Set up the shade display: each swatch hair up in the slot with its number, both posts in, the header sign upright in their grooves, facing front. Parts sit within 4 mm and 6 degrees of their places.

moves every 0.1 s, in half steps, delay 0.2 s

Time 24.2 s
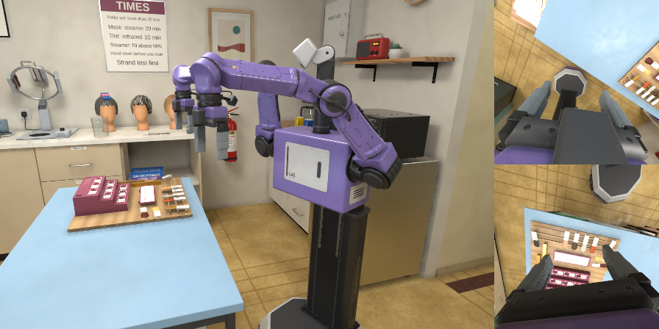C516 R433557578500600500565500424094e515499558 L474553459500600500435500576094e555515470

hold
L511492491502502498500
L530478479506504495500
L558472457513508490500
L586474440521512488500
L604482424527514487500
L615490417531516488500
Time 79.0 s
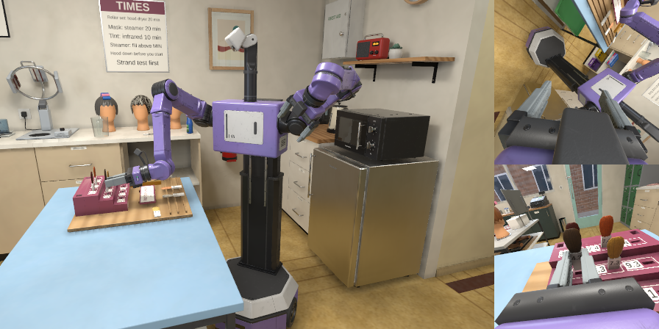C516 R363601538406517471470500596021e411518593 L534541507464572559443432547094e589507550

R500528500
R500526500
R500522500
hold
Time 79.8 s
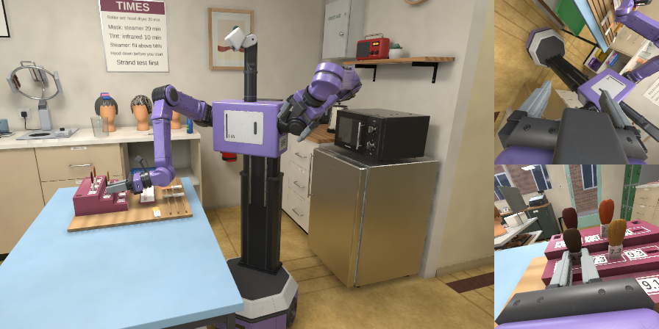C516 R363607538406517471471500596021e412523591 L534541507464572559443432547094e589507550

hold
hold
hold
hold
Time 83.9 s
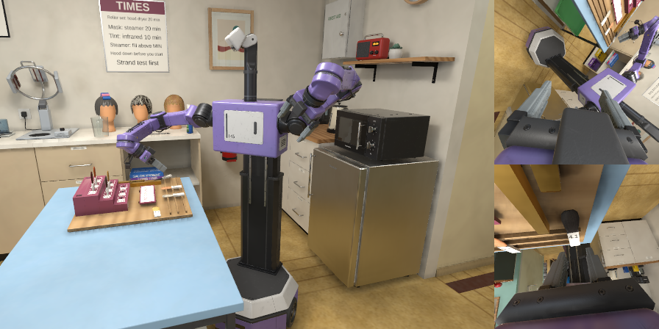C516 R398611617566568531456502590037e379560681 L534541507464572559443432547094e589507550

R500520502
R500534502
R500542500
R500542500
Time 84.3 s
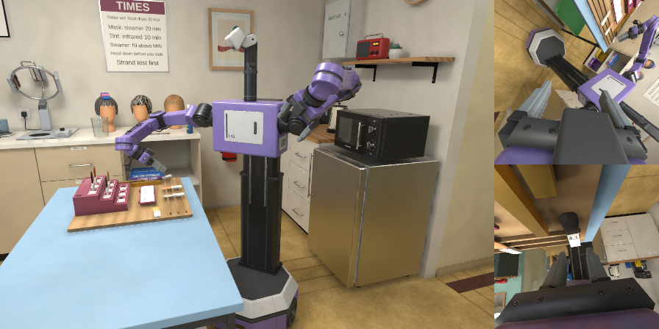C516 R398612617571563530460501592037e379560680 L534541507464572559443432547094e589507550

R500538500
R500526500
hold
hold
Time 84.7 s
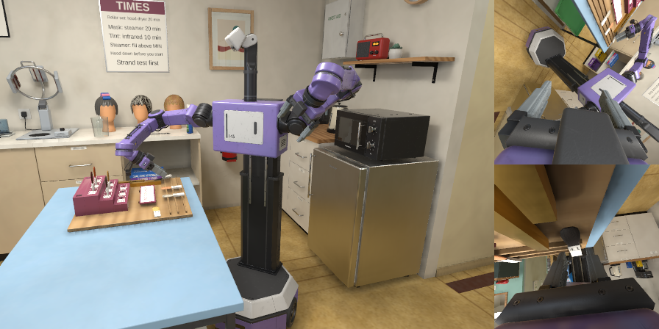C516 R398618618571563530460501592037e377558678 L534541507464572559443432547094e589507550

hold
hold
R500500500500500500463
hold
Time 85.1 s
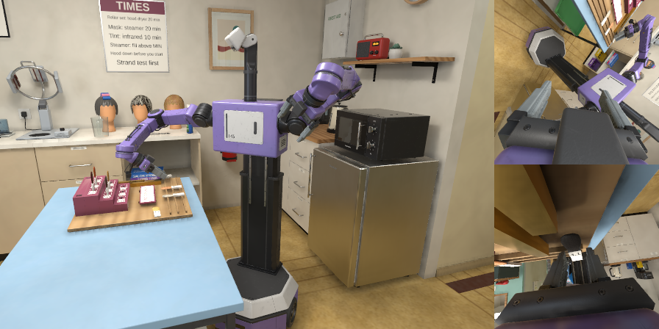C516 R398620617571563530460501592037e377558678 L534541507464572559443432547094e589507550

hold
hold
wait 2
R496482486495498509500
R493464471492498517500
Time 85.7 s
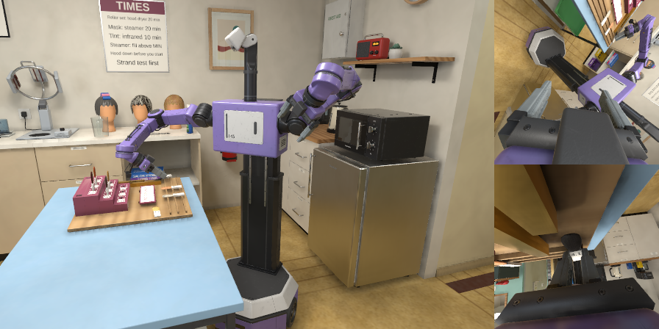C516 R398620617571563530460501592021e377558678 L534541507464572559443432547094e589507550

R483454438482498536500
R478458410476498553500
R469468387471498566500
R466476373468500574500
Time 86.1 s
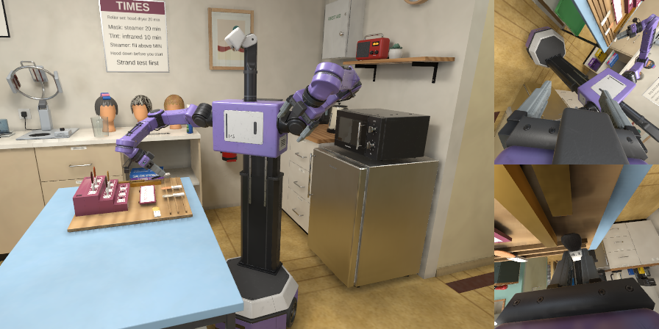C516 R396614611561574527459501591021e377556677 L534541507464572559443433547094e589507550

R463482367466504576500
R461484368467506578500
R461484370467508578500
R462484374469510580500
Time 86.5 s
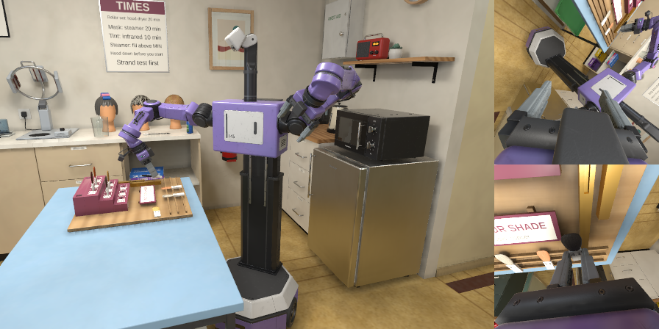C516 R391611592529595514459499591021e374540667 L534542507464572559443433547094e589507550

R462482377471512580500
R462482381473514580500
R463482383475514579500e537414367
R465482383475512581500e548424356
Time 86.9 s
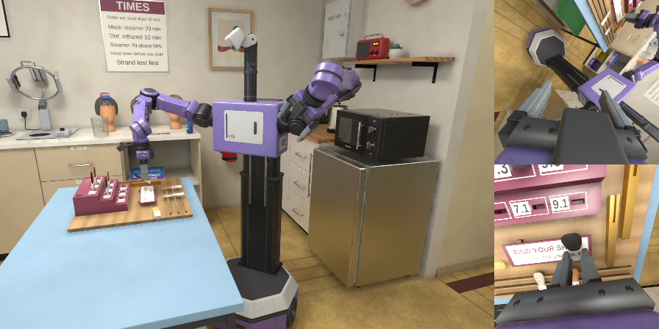C516 R385609574489599499466497594021e375525652 L534541507464572559443433547094e589507550

R467482383475508581500e559438348
R467482383473504582500e569454347
R471486389473498578500e572474355
R475492400472494572500
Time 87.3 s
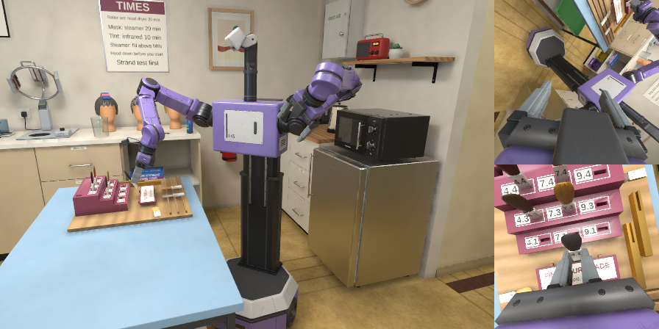C516 R379606557450586490473495596021e383515630 L534541507464572559443433547094e589507550

R481504422476492557500
R488514445480492540500
hold
R496510486
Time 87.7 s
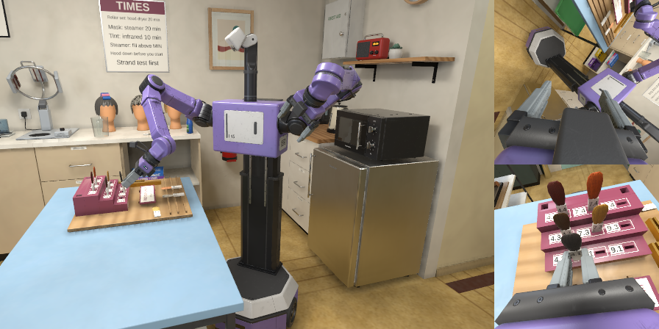C516 R376606544426563479471499596021e393514612 L534542507464572559443432547094e589507550

hold
hold
R500502500
hold
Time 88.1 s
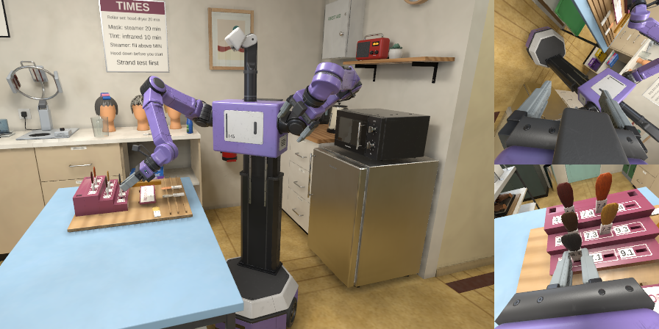C516 R376607542423559476470500595021e394515610 L534541507464572559443432547094e589507550

hold
hold
R500504500500502500500
R500508498
R500512498
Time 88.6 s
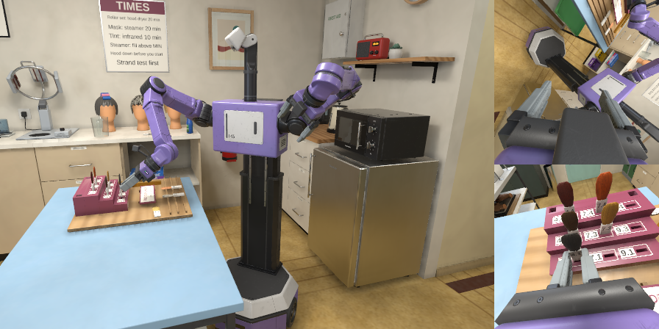C516 R376607542423559476470500595021e394515610 L534541507464572559443432547094e589507550

R500514498
R500516500
R500514500
hold
